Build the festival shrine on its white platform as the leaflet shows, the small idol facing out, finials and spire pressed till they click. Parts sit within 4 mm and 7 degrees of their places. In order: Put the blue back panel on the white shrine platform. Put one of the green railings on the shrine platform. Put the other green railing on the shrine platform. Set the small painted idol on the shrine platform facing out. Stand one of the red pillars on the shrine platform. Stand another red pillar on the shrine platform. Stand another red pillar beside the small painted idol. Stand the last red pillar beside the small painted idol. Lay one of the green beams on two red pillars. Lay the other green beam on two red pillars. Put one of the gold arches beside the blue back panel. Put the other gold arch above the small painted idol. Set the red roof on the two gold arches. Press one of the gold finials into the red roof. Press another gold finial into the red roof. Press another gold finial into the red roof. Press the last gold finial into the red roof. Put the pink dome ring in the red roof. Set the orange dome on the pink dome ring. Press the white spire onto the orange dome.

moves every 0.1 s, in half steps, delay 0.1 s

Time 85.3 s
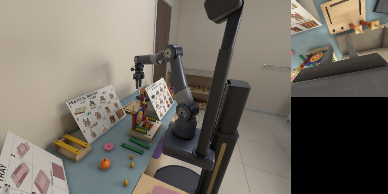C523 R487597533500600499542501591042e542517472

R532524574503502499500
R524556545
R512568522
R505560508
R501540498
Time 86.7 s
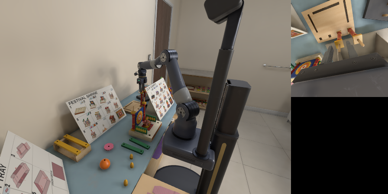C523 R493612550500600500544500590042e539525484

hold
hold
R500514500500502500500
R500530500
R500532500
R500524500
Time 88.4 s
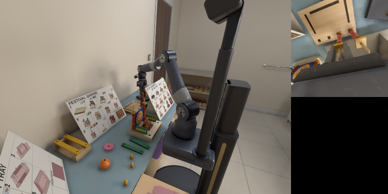C523 R493618550500600500545500590025e537526486

R500460496
R500446481
R498442461
R497446432500498500500
R496454408
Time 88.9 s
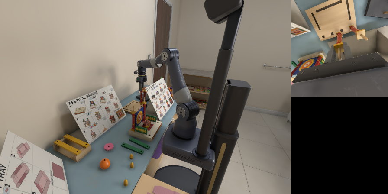C523 R493606544500600500544500590025e540522481

R494458400
R492458399
R492460399
R494460400497498501500
R493460401
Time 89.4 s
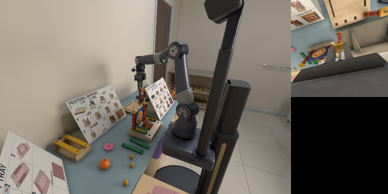C523 R490595517500600501544499590025e548513462

R492458399
R491458400
R493460401
R492460399
R492458399
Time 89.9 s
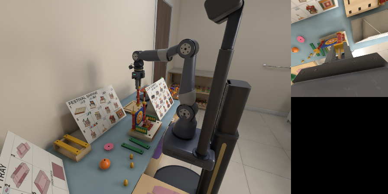C523 R488584490500600500543500590025e558508447

R498460397
R505466397497498501500
R520476399
R537486406
R557500413
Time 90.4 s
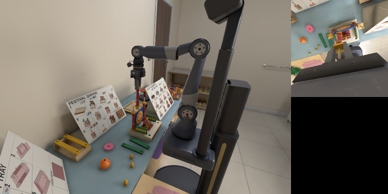C523 R490575462500600500542500591025e570508440

R570512421
R575526429498498499500
R571542438
R555566454
R535588470
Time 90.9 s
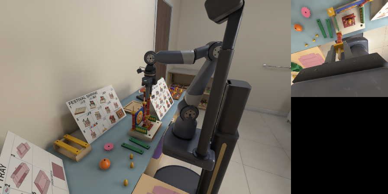C523 R508582442500600500541500591025e591510440

R517600484
R505600496
R499586502
R499562502
R502530501
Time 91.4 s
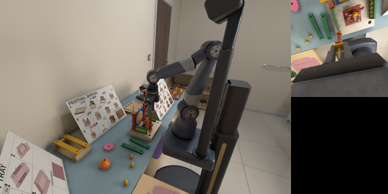C523 R512608439501600500541500591025e587510441

R502508501
hold
hold
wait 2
R498500503
hold
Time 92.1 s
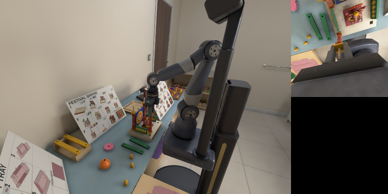C523 R512610439500600500541500591025e585509441

hold
hold
R500506500502498501500
R499512502502496501500
R501516503
R501516503
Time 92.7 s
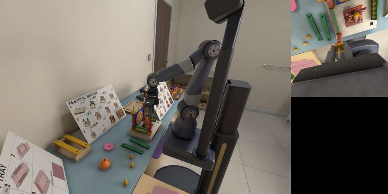C523 R511611439500600501540500592025e584509441

R500518500
R500516500
R500508500
hold
hold
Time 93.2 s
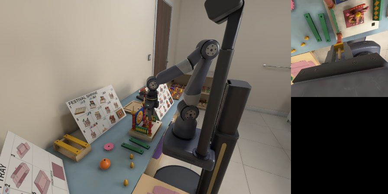C523 R511615439500600501540499592025e581508441

R502500501500500500513
hold
hold
R499500502
R499486502
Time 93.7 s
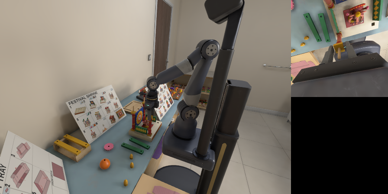C523 R512616439500600501540499592038e581508441

R500462500
R499440509
R494424525
R486428550500502500504
R478448578
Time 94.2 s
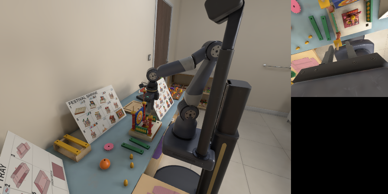C523 R510601443499600501540500592038e588510441

R471466595
R468470600
R470472601501502498500
R472476605
R476480607
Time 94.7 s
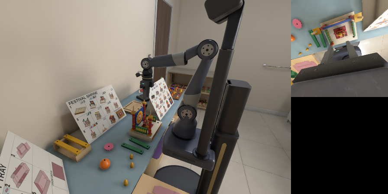C523 R503591468500600500541500591042e579508437

R479484609
R485490608
R488496610502502501500
R492502608
R496508608
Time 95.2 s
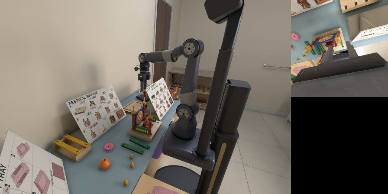C523 R498588498500600499542501591042e563508445

R500512610
R502514610503502499500
R505516609
R504516611
R503516608
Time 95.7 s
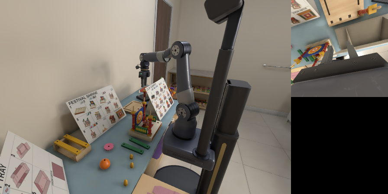C523 R499591527500600500543500590042e552512461

R505518609
R505516606
R503516608500502500500
R504532592
R504560566
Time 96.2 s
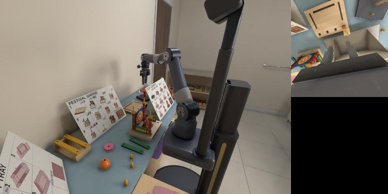C523 R500596557500600499544501590042e543522483

R501572536
R500566512
R502546501
R501518498
hold
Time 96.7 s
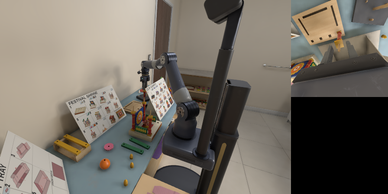C523 R500612564500600499544501590042e540530493

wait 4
R502498497
hold
hold
hold
R501516498501502498500
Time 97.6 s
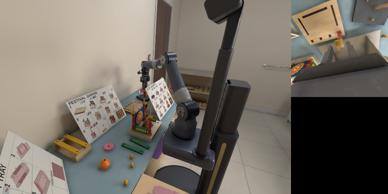C523 R500611564500600500544500590042e540529492

R501532498
R501534498
R501524498
R501512498
hold
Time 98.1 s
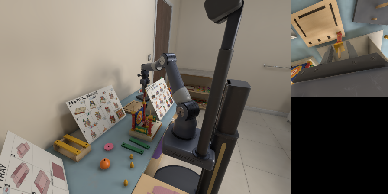C523 R500618564501600500545500590042e539531494

hold
R501498498500500500460
R501498498500500500460
R501498498500500500463
hold
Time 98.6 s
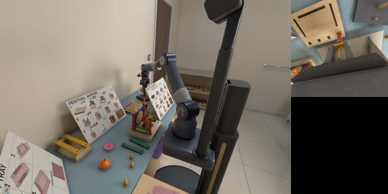C523 R500619563501600500545500590026e539531494

hold
hold
R501494498
R501478498
R501458498
R501438498
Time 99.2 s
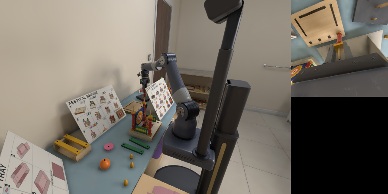C523 R500615563501600500545500590025e539530493

R499424490
R493420465
R488424436500498500500
R486430421
R483434414
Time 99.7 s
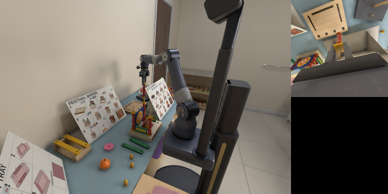C523 R498595554501600500544499590025e542524485

R483436414
R483436414
R483436414
R481436413499498502500
R483438414
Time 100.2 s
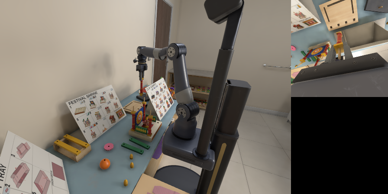C523 R492578531500600501544499590025e547514467

R484438415
R489440411
R499444410
R519454408498498499500
R540470412
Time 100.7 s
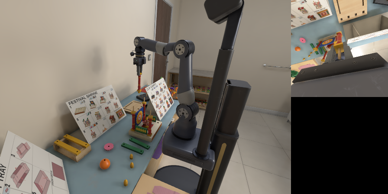C523 R490562506500600501543499590025e554510453

R562488419
R580506432
R588520446
R591530455499498502500
R591542460
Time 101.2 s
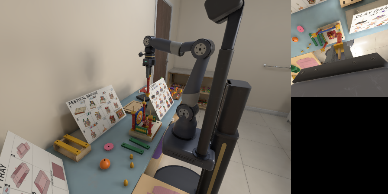C523 R509562487500600500542500591025e574508437

R583552465
R567568471499500497500
R553586479
R531598488
R514602497
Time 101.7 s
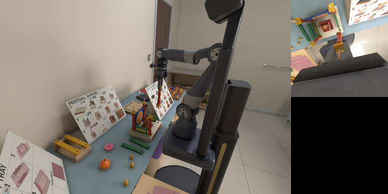C523 R527578479500600500541500591025e590512422

R504604500500498500500
R500602500
R499582502
R499558502
R500532500
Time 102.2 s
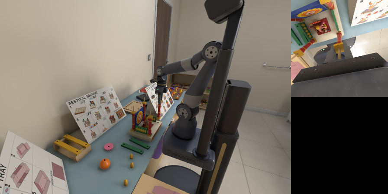C523 R529607478500600500540500591025e585510426

hold
hold
hold
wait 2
R501500503
R500500504
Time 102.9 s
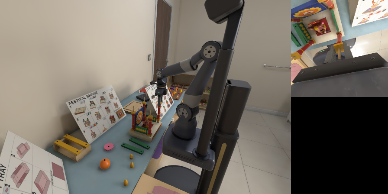C523 R529610478500600500540500591025e583510427

hold
hold
hold
R499506497
R498512496501502498500
R498516496
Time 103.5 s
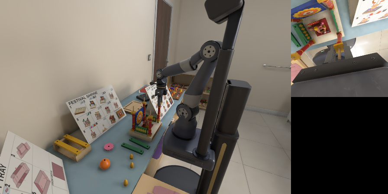C523 R529611478500600500541500591025e583510428

R498518499500500500500
R502520501
R502518501
R500510500
hold
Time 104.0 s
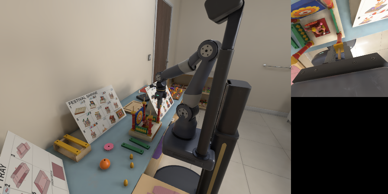C523 R529616477500600500541500591025e580509430

hold
R499502502500500500513
hold
R500500500
hold
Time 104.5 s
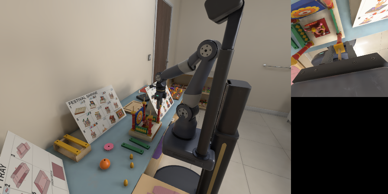C523 R529616478501600500541499591038e580509431

R502488501
R502466501
R484454507
R454460516
R432480512
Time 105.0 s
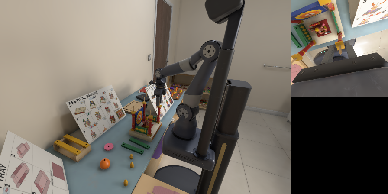C523 R526608478500600501541499591038e582509429

R423504488
R430524457499502502504
R448536432
R461542419
R463544416
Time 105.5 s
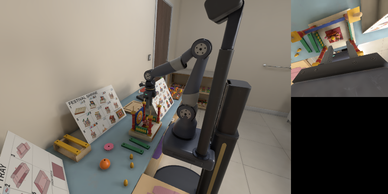C523 R509613469501600501542499591042e573508439

R465544417
R465542417497502501500
R466544415
R466544415
R465542417
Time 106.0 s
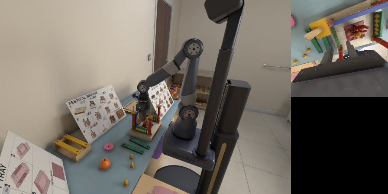C523 R498625446501600501543499591042e561508441

R465542417499502502500
R465544417
R465544417
R468546423
R471552430496502502500
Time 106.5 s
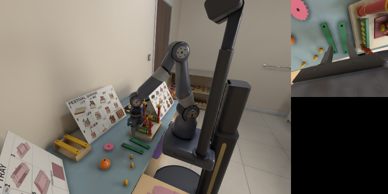C523 R488637423501600501543499590042e542512435

R480556452
R491554480
R499538497
R502516501
R502502501
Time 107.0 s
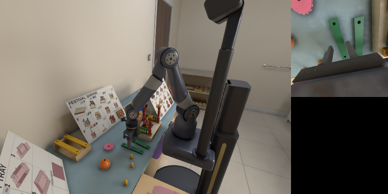C523 R484650414500600500544500590042e527519428

hold
hold
R503516507500498500500
R505534508
R504534505
R501522503
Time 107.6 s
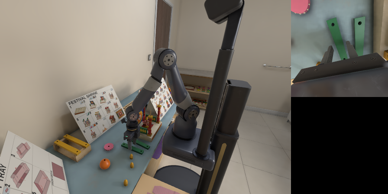C523 R485654415500600500543500590042e524521427

R501510503
R502502501
hold
R502500501500500500460
R502500501500500500460
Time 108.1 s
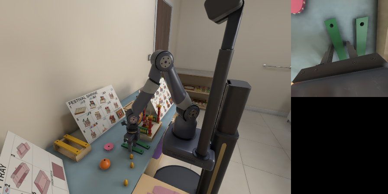C523 R485657415500600500543500590042e521522426

R502498501500500500463
hold
hold
hold
R502494501
R501472503
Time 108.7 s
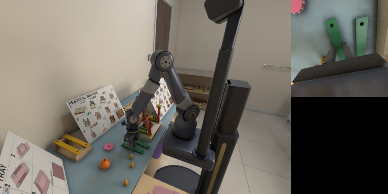C523 R485657415500600500543500590025e521522426

R503448507
R508422517500498500500
R514408530
R517400537
R517402537
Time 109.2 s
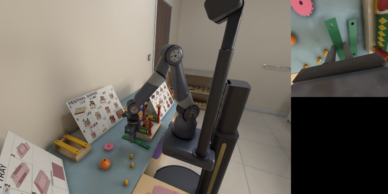C523 R486641419500600500542500591025e536514432

R517402537
R516400538
R517400541500498500500
R519404545
R525412555
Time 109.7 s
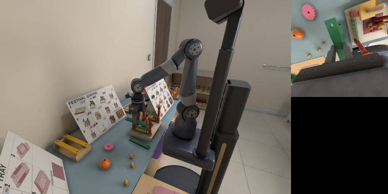C523 R491614429499600499542501591025e561508440

R528420565503498499500
R530430573
R529446575
R521488553
R509526524
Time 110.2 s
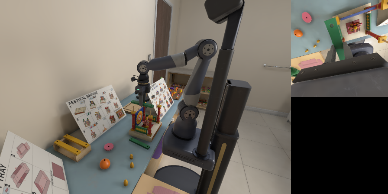C523 R498593446499600500541501591025e579508440

R502526508
hold
hold
R500500500
R498502499
